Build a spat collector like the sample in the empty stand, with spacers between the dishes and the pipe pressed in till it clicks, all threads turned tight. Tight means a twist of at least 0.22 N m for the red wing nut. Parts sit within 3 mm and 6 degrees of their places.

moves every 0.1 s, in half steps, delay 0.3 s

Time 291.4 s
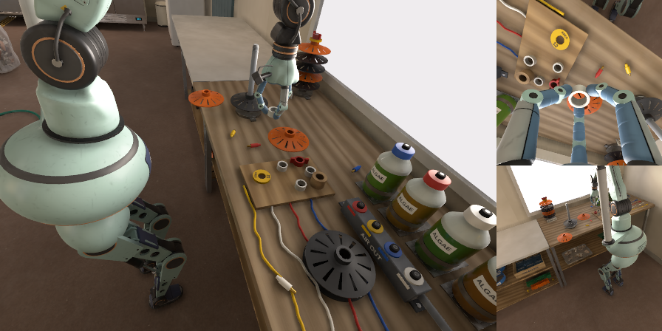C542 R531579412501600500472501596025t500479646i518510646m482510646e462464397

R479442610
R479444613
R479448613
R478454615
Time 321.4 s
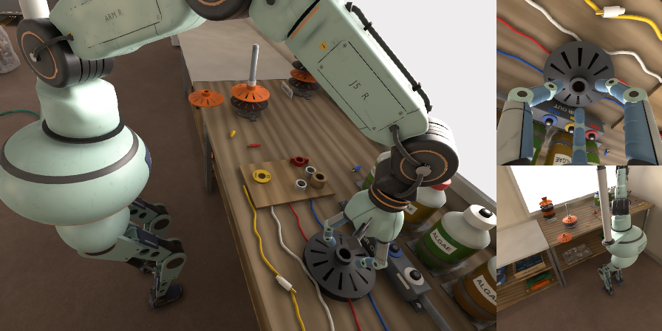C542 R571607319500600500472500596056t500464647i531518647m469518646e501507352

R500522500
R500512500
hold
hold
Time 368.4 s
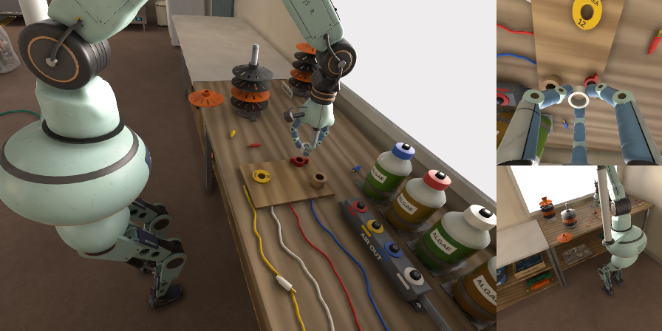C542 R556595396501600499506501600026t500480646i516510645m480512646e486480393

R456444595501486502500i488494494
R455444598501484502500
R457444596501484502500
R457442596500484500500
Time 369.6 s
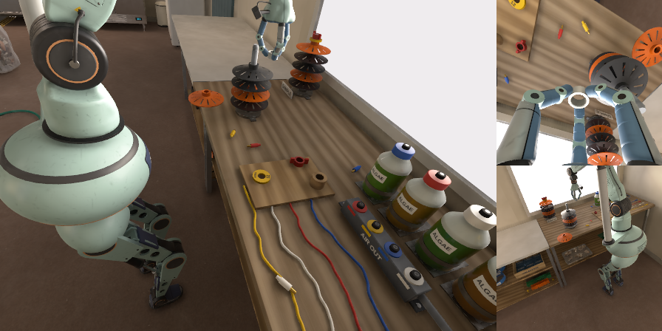C542 R528556459500600499476501597026t500480646i516510645m479512646e462468411

R476514555501498502500i488494495m517488491
R487518530t500511495i491495496m515489492
R496514511t500509496i492496497m513490494
Ri493497497
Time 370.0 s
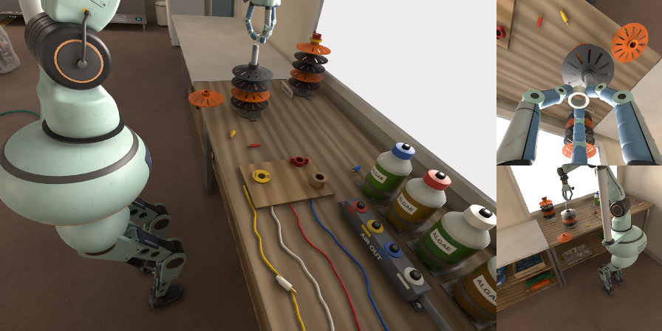C542 R519554479500600500472500596026t500480646i516510646m479512646e461471419

hold
R500500500
R500502500
R496510498
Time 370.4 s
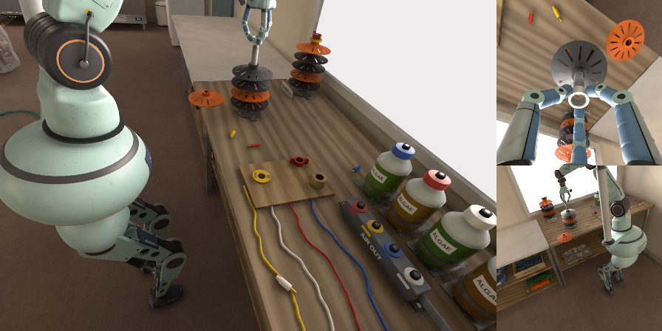C542 R518556481499600500472500596026t500480646i516510646m479512647e461472420

R494518495
R495524496
R500530500
R500546500
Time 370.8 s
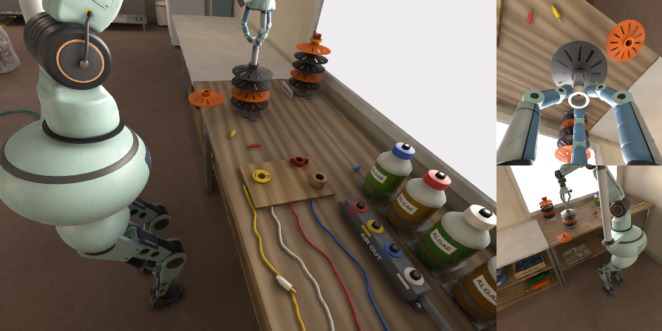C542 R517558480499600500472500596026t500480646i516510646m479512647e461471420

R500556500
R500554500
R500542500t500507497i495497497m510493495
R500524500t500502499i498499499m504498498
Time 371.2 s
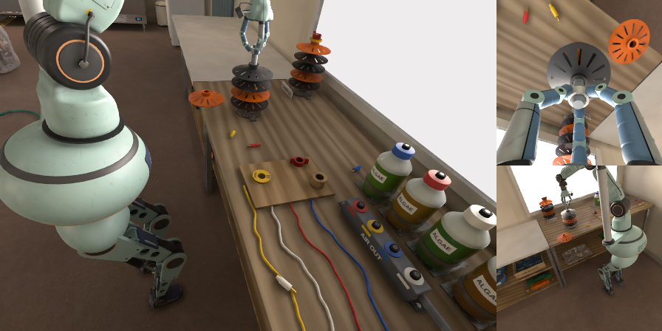C542 R517568480499600500472500596026t500480646i516510646m479512647e463473422

R500508500t500499500i501501500m499500500
R500502500t500497500i502502500m497501500
Rt500495500i504503500m496502500
Rt500485500i513507501m488507500
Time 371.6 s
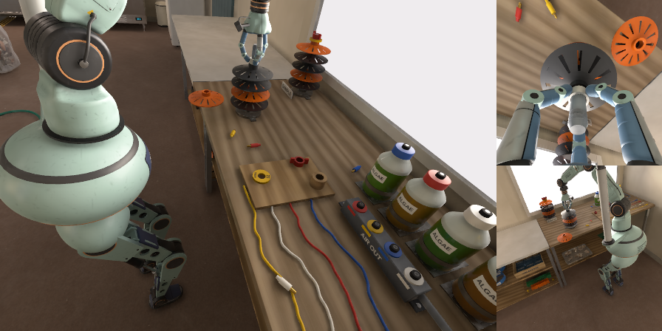C542 R517574480499600500472500596028t500479646i517510646m479513647e464475423

Rt500487500m491505500
Rt500492500m495503500
Ri504502500
R500498500
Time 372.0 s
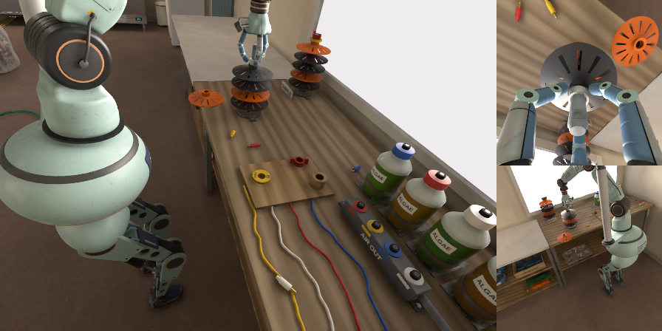C542 R517574480499600500472500596051t500466647i527516647m470518647e464475423

R496488501
R488474504
R462466509
R432466516
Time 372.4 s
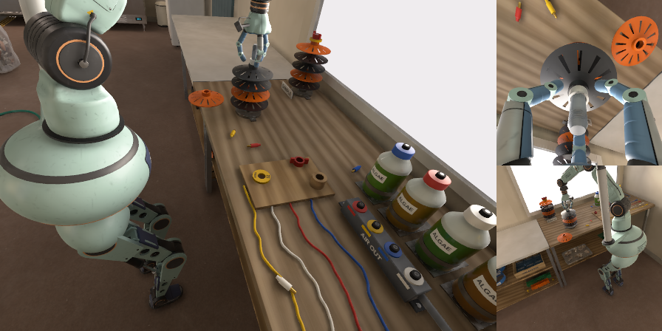C542 R517573480499600500472500596056t500464647i531518647m469518647e464475423

R407474526
R394490531
R402528535500500500500
R416566537
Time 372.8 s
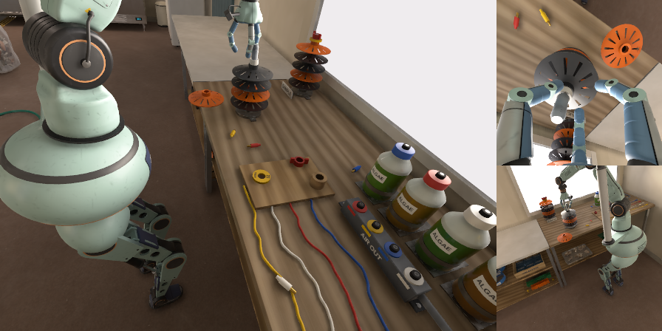C542 R503566484500600500472500596056t500464647i531518647m469518647e456469421

R433590537
R442600536
R445604536
R448604534
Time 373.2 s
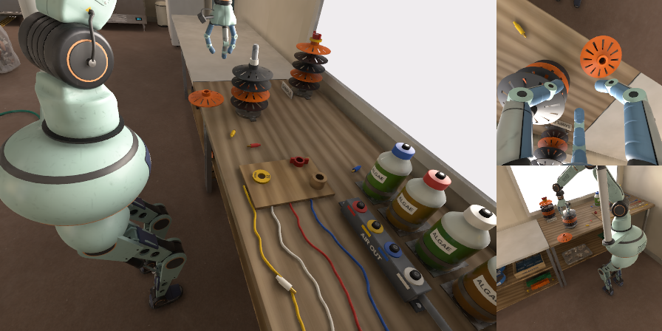C542 R485578492500600500472501596056t500464647i531518647m469518647e452471427

R456596528
R464584522
R476564515
R487544510
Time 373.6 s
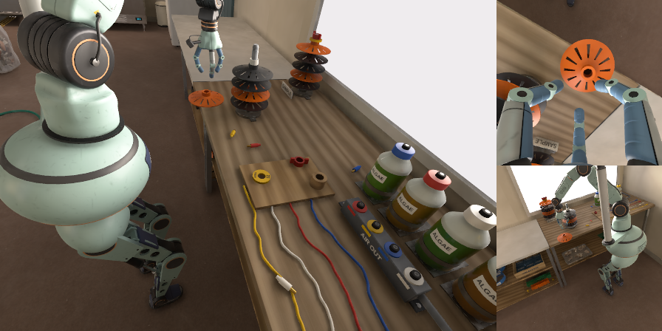C542 R474601499500600499472501596056t500464647i531518647m469518647e452480440

R495524504
hold
hold
hold
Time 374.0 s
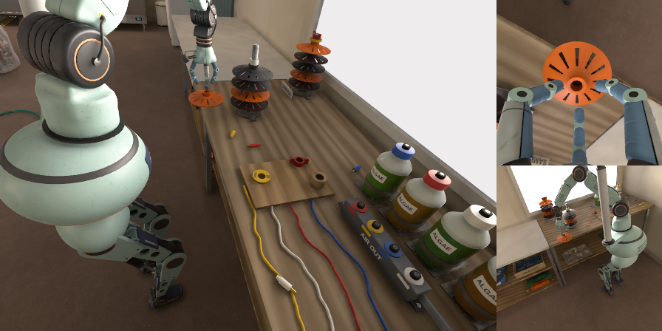C542 R470611502500600500472501596056t500464647i531518647m469518647e452486446

hold
R503508498
R505520496
R506530498
R504532499
